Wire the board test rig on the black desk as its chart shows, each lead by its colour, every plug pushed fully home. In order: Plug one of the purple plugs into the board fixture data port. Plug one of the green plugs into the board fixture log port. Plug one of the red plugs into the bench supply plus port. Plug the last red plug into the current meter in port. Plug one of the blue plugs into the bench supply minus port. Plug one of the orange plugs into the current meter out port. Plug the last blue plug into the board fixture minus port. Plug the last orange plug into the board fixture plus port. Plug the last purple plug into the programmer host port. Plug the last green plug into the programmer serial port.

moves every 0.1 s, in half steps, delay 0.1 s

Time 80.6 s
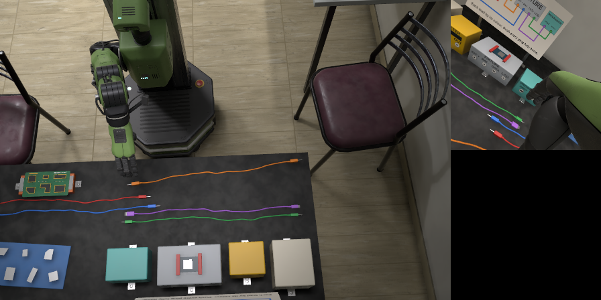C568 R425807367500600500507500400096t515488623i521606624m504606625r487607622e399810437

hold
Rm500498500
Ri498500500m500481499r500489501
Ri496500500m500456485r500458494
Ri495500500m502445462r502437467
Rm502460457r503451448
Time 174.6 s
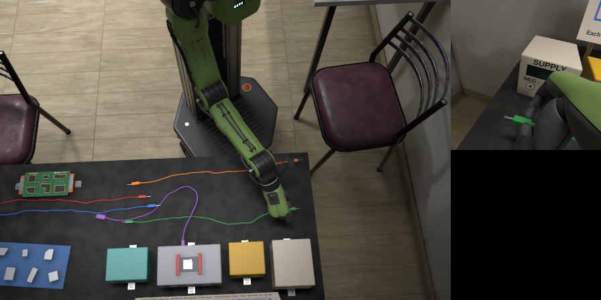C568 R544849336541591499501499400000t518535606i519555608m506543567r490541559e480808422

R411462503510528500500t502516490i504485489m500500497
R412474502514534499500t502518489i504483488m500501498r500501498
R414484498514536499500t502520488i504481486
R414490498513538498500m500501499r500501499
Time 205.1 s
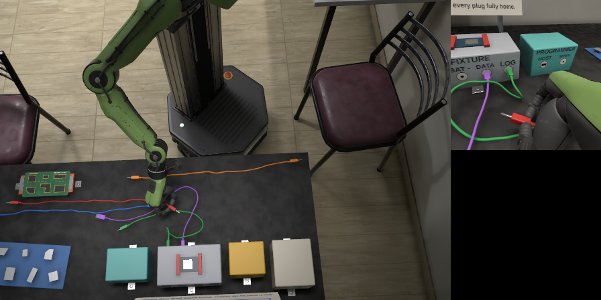C568 R450856339538588473438502421001t518535606i519556608m506545562r490543555e407770415

R526460516494538499500
R521454519492538499500t501511494i502489493
R521452522492538499500t502513493i503487491
R517456520492532499500t502515492i503486490m500499501
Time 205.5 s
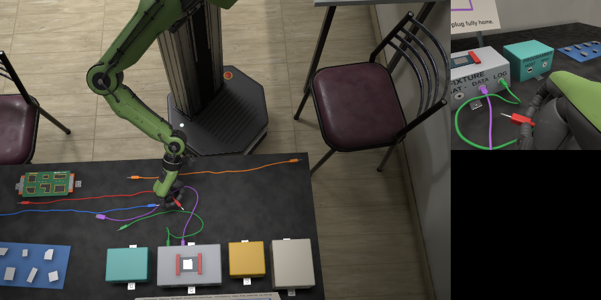C568 R454849342530587460421499439001t518535606i519556608m506546562r490544555e409772415

R509466516494524499500t502517490i504484488
R504480509497512500500t502519489i504482487
Rt503518489i504483487
Rt502513493i503486491m500501499
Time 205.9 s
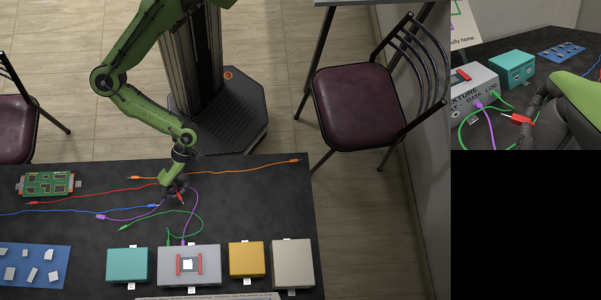C568 R457842345523585452411498454001t518535606i519556608m507545563r490544555e410774415

Rt501509496i502490494r500500499
Ri502491494
hold
Rr500500501
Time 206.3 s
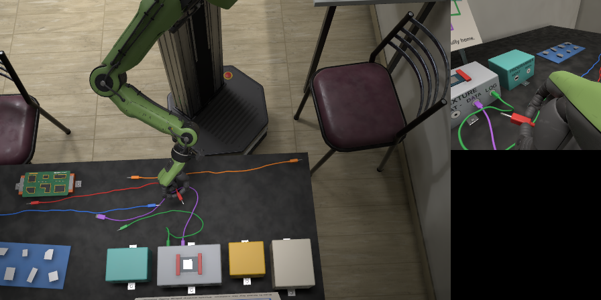C568 R457842345523585452412498453001t518535606i518556608m506546562r490544555e410774415

B502500504
B510500516
B521501534
R508500497 B532501549
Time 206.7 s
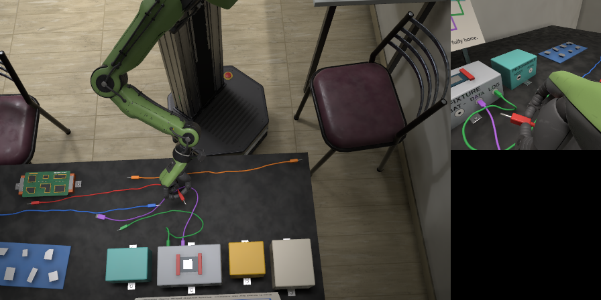C568 R460841344524584452413498452001t518535606i519556608m506546562r490544556e413774413

B538502557
R506500498 B539502560
B535502556
B528501543
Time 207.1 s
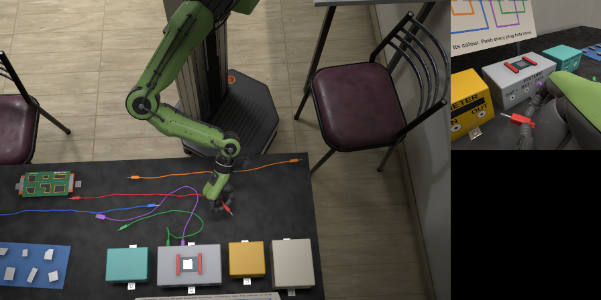C568 R505842333532585458423498436001t518535606i519556608m506546562r490544556e448774391

B518500527
hold
R491500501
hold
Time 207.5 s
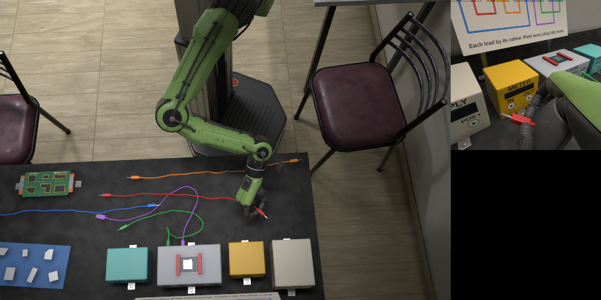C568 R521842331535585460427497432001t518535606i519556608m506546562r490544556e457775387

R498498501
hold
hold
hold
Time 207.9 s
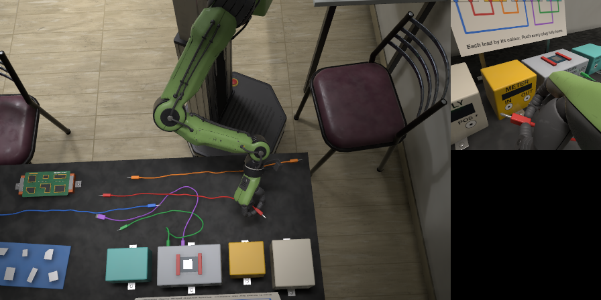C568 R520842332535585460427498431001t518535606i519556608m506546562r490544556e457774387

hold
hold
hold
R512508499503508498500
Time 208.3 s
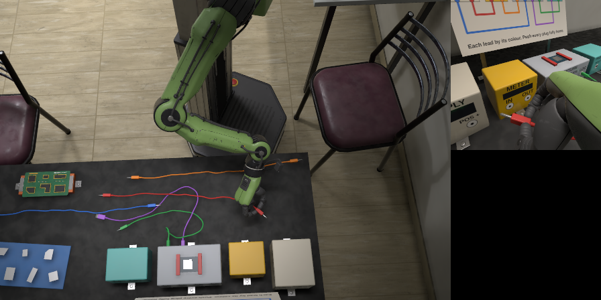C568 R521841332535585460427498431001t518535606i519556608m506546562r490544556e457774387

R522516499505516496500
R530522500508524494500
R531522502509532491500
R532520506509536491500
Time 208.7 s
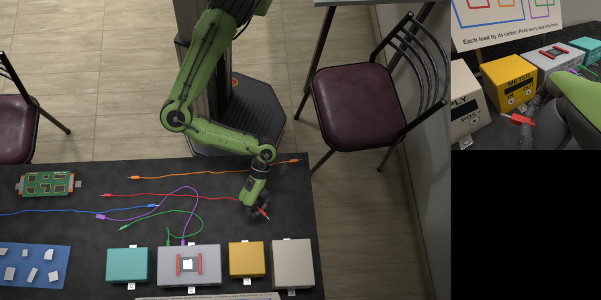C568 R524844331533585459421502439001t518535606i519556608m506546562r490544556e462783390

R530518508509536491500
R529518506510536493500
R530520503510536493500
R530522498511536495500
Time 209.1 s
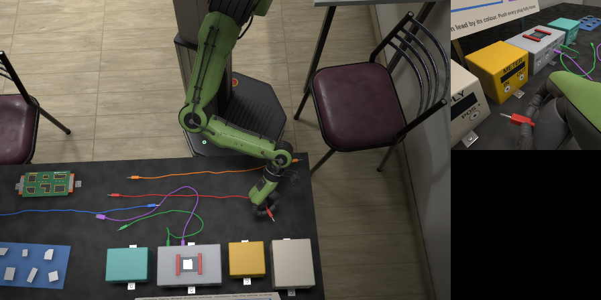C568 R530849333528586457408511462001t518535606i519556608m506546562r490544556e475794395

R529524492512534499500
R529526479513532501500
R525528467514528502500
R517524465511520502500t502510495i502490493m500499501
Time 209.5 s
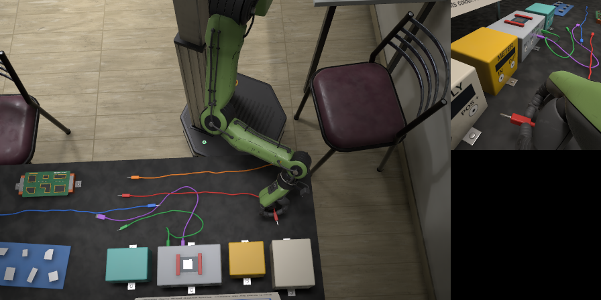C568 R536854331519589459402515486001t518535606i519556608m506546562r490544556e492798395

R508516470t502512494i502488492
R501508482502502499500t502514492i503486490
Rt502513493i502487491
Rt501508496i499491494m500501499
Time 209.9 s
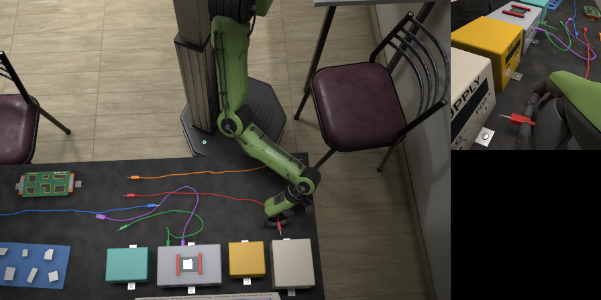C568 R538858325515591462401515496000t518535606i521556608m507545563r490544556e503797392

hold
hold
hold
hold
